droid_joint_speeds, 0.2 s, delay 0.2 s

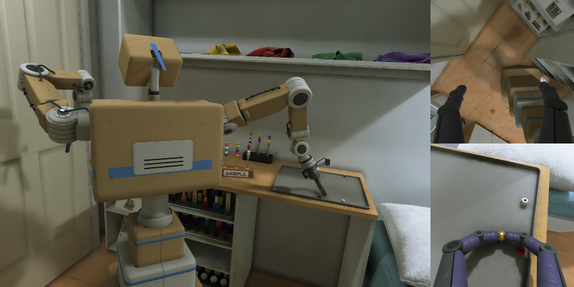R joints 47 134 -110 114 -36 -24 -78, -116 -714 15, -30 -47 -83, -84 54 0, 9, tips 0 -14 129, 0 11 130. L joints 122 25 -106 97 -84 25 -110, 409 217 136, 0 0 -100, 0 -100 0, 126, tips 0 75 146, 0 -74 147. Torso joints 388. Base. Camera -984 233 521, 88 -41 -25, -41 -91 5

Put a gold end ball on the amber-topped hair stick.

[-0.26, 0.21, 0.55, 0.32, -0.07, 0.07, -0.26, 1.00, 0.000, 0.000, 0.000, 0.000, 0.000, 0.000, 0.00, 0.00, 0.00, -0.01, 0.00, 0.00, 0.00, 0.00, 0.000, 0.000, 0.000, 0.000, 0.000, 0.000, 0.000, 0.000, 0.000, 0.00]
